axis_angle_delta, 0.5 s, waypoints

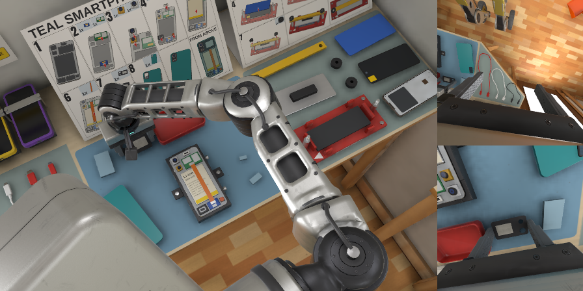R 535 -91 18, 0 0 -100, 7 100 0, 71. L 319 248 288, 0 0 -100, 0 100 0, 110. Base. Camera 72 -38 981, 33 -21 -92, -54 -84 0

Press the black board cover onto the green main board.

right position: -0.4 -0.2 2.9; rotation: -0.73 0.38 0.57 0.1; gripper: 6.2
left position: 0.0 0.0 0.0
base: 0.0 0.0 0.0
